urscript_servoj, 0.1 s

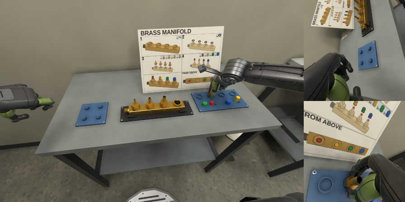R joints 112 63 -123 107 58 -66 84, 518 -365 910, -1 0 -100, 87 -50 -1, 27, tips 15 24 125, 24 66 126, 7 66 126, -10 40 66, -22 39 59. L joints 49 95 -35 128 100 -57 -32, 389 326 1021, 32 19 -93, -50 86 1, 22, tips 17 -21 106, 17 -73 107, 6 -43 74, -10 -40 66, -21 -39 60. Torso joints 378. Base. Head -7 47. Camera 100 -9 1346, 67 -8 -74, -12 -99 0
servoj([1.9519, 1.0981, -2.1527, 1.8641, 1.0050, -1.1465, 1.4626]) # right
rq_move(183) # right
set_thumb([0.015, 0.024, 0.125]) # right
set_index([0.024, 0.066, 0.126]) # right
set_middle([0.007, 0.066, 0.126]) # right
set_ring([-0.010, 0.040, 0.066]) # right
set_little([-0.022, 0.039, 0.059]) # right
servoj([0.8560, 1.6629, -0.6109, 2.2319, 1.7424, -0.9951, -0.5516]) # left
rq_move(197) # left
set_thumb([0.017, -0.021, 0.106]) # left
set_index([0.017, -0.073, 0.107]) # left
set_middle([0.006, -0.043, 0.074]) # left
set_ring([-0.010, -0.040, 0.066]) # left
set_little([-0.021, -0.039, 0.060]) # left
set_torso([0.378])
set_base([0.000, 0.000, 0.0000])
set_head([-0.1221, 0.8256])

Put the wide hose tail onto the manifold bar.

rq_move(221) # right
set_thumb([0.015, 0.032, 0.123]) # right
set_index([0.023, 0.064, 0.125]) # right
set_middle([0.006, 0.062, 0.125]) # right
set_ring([-0.010, 0.040, 0.065]) # right
set_little([-0.021, 0.039, 0.059]) # right
set_base([0.000, 0.000, -0.0001])
set_head([-0.1232, 0.8251])
